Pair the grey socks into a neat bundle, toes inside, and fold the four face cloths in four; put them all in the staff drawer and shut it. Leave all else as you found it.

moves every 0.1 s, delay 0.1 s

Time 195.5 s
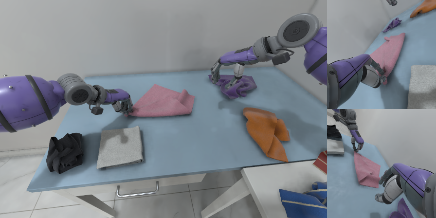C546 R554574353493600505422491562030t515524624i521569625m504569625r487570622e614541275 L463607347505600507438509422000t520450621i523437628m504456621r487452622e398545269 E494546

Lt497498498i497514494m500489503r500492500
Lt496518503i500498498m500481504r499482500
Lt499525504i503492498m499477504r499478501
Lt498527504i501493499m500481503r501486500
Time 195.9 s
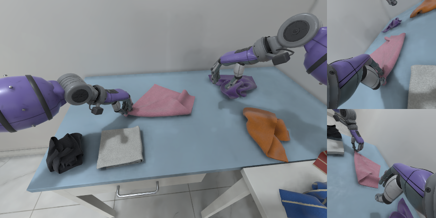C546 R554574353493600505422491562030t515524624i521569625m504569625r487570622e614541275 L463607347505600507438509422012t516464623i521435626m504439624r486436622e398545269 E494546

Lt499516501m500489501r501493499
Lt499505500m500496500
Lm500499500
Lm500501500
Lt500499500
hold
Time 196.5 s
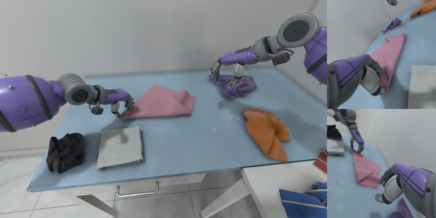C546 R554574353493600505422491562030t515524624i521569625m504569625r487570622e614541275 L463607347505600507438509422033t515477624i521429626m504429625r487429621e398545269 E494546

hold
L500495500
L499490500500499500500
L499483500500498499500
L499478500500498499500
L499475500499497500500
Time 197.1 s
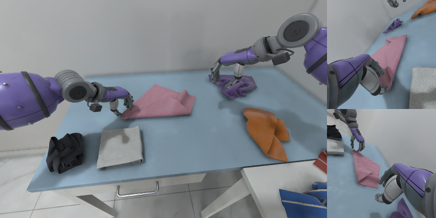C546 R554574353493600505422491562030t515524624i521569625m504569625r487570622e614541275 L463602347506600507439509421033t515477624i521429626m504429625r487429621e397543268 E494546

L500473501499496500500
L502472504500494500500e501486503
L504473508500493500500e503485505
L507477511500494500500
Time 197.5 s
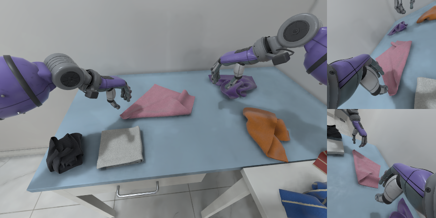C546 R554574353493600506422491562030t515524624i521569625m504569625r487570622e615541275 L463590348505600507445509417033t515477624i521429626m504430625r487429621e398537270 E494546

L507481512500495500500
L506485511500496500500
L504490508500497500500
L503495504
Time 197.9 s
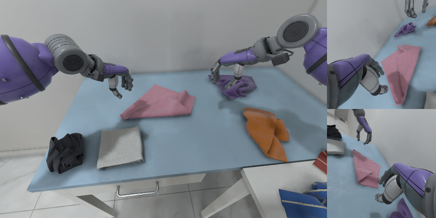C546 R554574353493600505422491562030t515524624i521569625m504569625r487570622e614541275 L465583353505600507451509413032t515477624i521429626m504430625r487429621e401535273 E494546

hold
hold
B501500500
B510500500
B525500500
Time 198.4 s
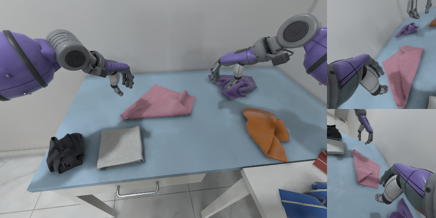C546 R554574353493600506422491562030t515524624i521569625m504569625r487570622e614541276 L466582353505600508452509413032t515477624i521429626m504430625r487429621e401535275 E494546

B538500500
B542500500
B535500500
B518500500
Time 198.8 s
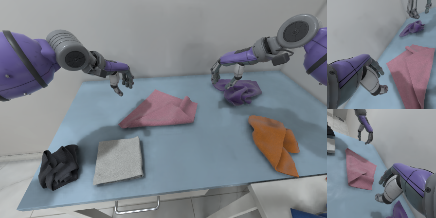C546 R554575353493600505422492562030t515524624i521569625m504569625r487570622e614541275 L466582353505600507452509413032t515477624i521429626m504430625r487429621e401535274 E494546

hold
hold
hold
hold
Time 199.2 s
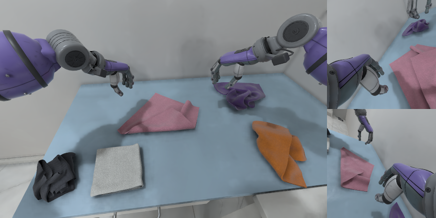C546 R554574353493600506422491562030t515524624i521569625m504569625r487570622e614541276 L466582353505600508452509413032t515477624i521429626m504430625r487429621e401535274 E494546

hold
hold
hold
hold
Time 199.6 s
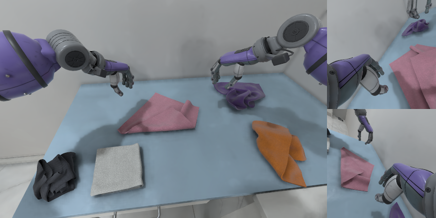C546 R554574353493600506422491562030t515524624i521569625m504569625r487570622e614541275 L466582353505600508452509413032t515477624i521429626m504430625r487429621e401535274 E494546

R500500500500503500500 L503500503i500501500m500501500r500501500
R499500500500506500500 L507500506t500498500i500502500
R498501500499509499500 L511501510499500501500t501493499i500505499m500502500
R497502501498513499500 L514502514499501501500t500499500i500501500m500501500
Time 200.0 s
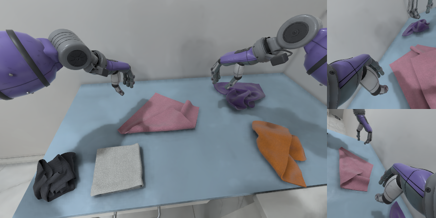C546 R554574353494600506426492567030t515524624i521569625m504569625r487570622e615541275 L468582355505600507452509413030t515476624i521431626m504430625r487430621e404535276 E494546

R496504502498516500500 L517503516499501501500i500499500
R496505502499517500500 L518504517498500501500
R494507501499518499500 L519506518
R493508502499518499500 L517507517499501501500
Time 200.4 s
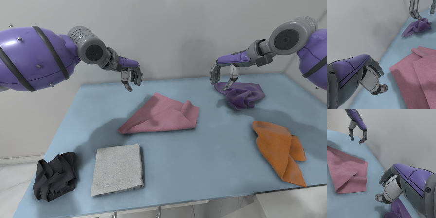C546 R552576354496600504444494583030t515524624i521569625m504569625r487570622e614541275 L475583362503600504451505413029t515475624i521431625m504431625r487430621e413536283 E494546

R492509503498519499500 L517508517499501501500
R492511503498519499500 L517509517499501501500
R492513503498519499500 L516510516499501501500
R491513503499518499500 L515510516499500501500
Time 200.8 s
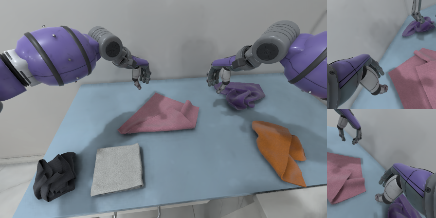C546 R549581355498600502469497595030t515524624i521569625m504569625r487570622e611543279 L482587369502600502450503414029t515475624i521431625m504431625r487430621e424538289 E494546

R490513504499518499500 L515511516499500501500
R490515504498519499500e485504515 L514511515499501501500
R488517506498519499500 L514512516499501501500
R486519508499519499500 L514514517
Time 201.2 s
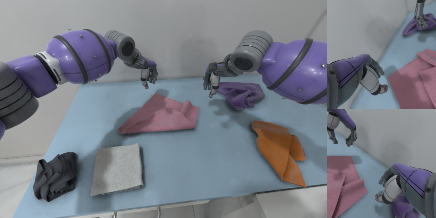C546 R545587356500600500496500600030t515524624i521569625m504569625r487570622e604546285 L488592376500600500449500414029t515475624i521431625m504431625r487430621e437540294 E494546

R485525508499518500500 L514517516499501501500
R486528508499517500500 L511520513
R490529506499513500500 L508521507
R496528502500508500500 L503522503
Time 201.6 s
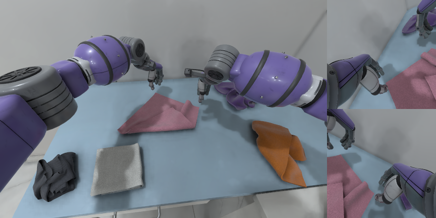C546 R539598360499600498522502597030t515524624i521569625m504569625r487570622e594552291 L493600382499600498448498415029t515475624i521431625m504431625r487430621e452544295 E494546

R499523500 L500519501
R500518499 L500514500
R500509500 L500507500
L500503500
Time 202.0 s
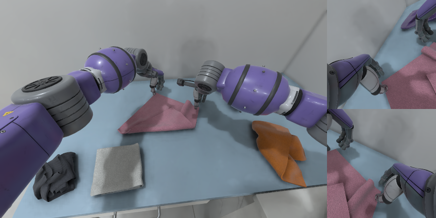C546 R538607360499600498527502596030t515524624i521569625m504569625r487570622e593556291 L493607382499600498448498415029t515475624i521431625m504431625r487430621e454548295 E494546

hold
hold
hold
R500502499 L499502500
R500504498 L499504500
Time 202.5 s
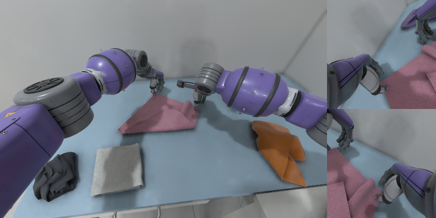C546 R538607360499600498527502596030t515524624i521569625m504569625r487570622e593556291 L493607382499600499448498415029t515475624i521431625m504431625r487430621e454548295 E494546

R500506498 L499505500
R500506498 L500506500
R500506499 L500506500
R500505500e500499500 L500506500
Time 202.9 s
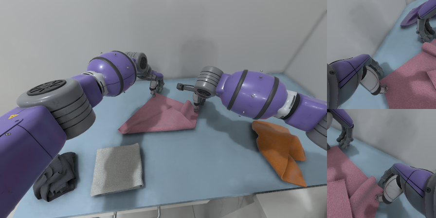C546 R538610359499600498527502596030t515524624i521569625m504569625r487570622e593557290 L493610382499600499448498415029t515475624i521431625m504431625r487430621e455549295 E494546

R500505500e500498501 L500505500
R501506500 L500505500
R501507500 L500506500
R500500500 L500500500
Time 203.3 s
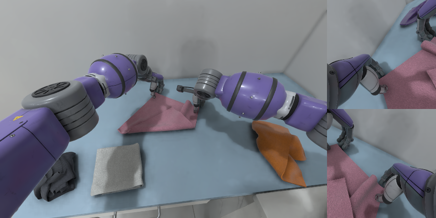C546 R538611360499600499527502596030t515524624i521569625m504569625r487570622e593557291 L493611383499600499448499415029t515475624i521431625m504431625r487430621e457550295 E494546

hold
Lt501501501
hold
hold
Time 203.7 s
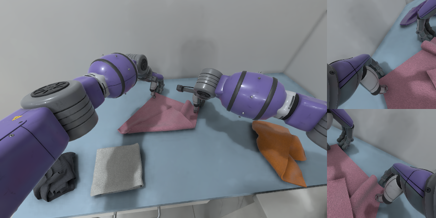C546 R538611359499600498527502596030t515525624i521569625m504569625r487570622e593557291 L493611382499600499448498415029t515475624i521431625m504431625r487430621e456549295 E494546

hold
R501501500t500504500i500497500m500496500r500495500 Lt501496500i500504500m500504500r500503500
Rt500505500i500496500m500495500r500494500 Lt500494500i500505500m500505500r500504500
R500502500i500496500r500494500 Li500505500r500504500
R500503500t500504500i500496500m500495500r500494499 Lt500494500i500505500m500505500r500504500
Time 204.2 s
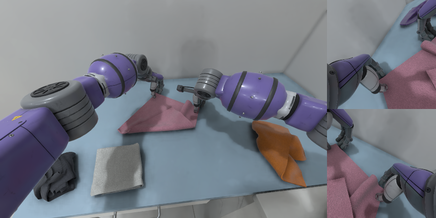C546 R538611359499600498527502596022t515528624i521566625m504564625r487564622e593557291 L493611382499600499448498415021t515471625i521435625m504436625r487433621e456549295 E494546

Rt500504500i500496500m500495500r500494499 L500502500t500495500i500505500m500505500r500504500
Ri500495500m500495500r500494500 Lt500494500i500505500m500505500r500504500
Rt500505500i500495500m500495500r500495500 L500503501t500494500i500506500m500505500r500504500
Rt500505500i500495500m500495500r500495500 Lt500493499i500506500m500505500r500504500
